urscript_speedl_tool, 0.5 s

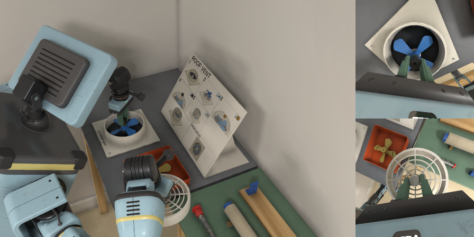R -56 935 755, 21 90 38, 87 1 -49, 27. L -228 1052 1216, -1 100 0, -41 0 -91, 26. Base. Camera 1118, 0 65 76, 100 1 0

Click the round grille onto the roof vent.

speedl(in_tool([0.000, 0.000, 0.000, 0.00, 0.00, 0.00]), a=5) # right
rq_move(218) # right
speedl(in_tool([0.000, -0.002, 0.000, -0.01, 0.00, -0.01]), a=5) # left
rq_move(160) # left
set_base([0.000, 0.000, 0.000])
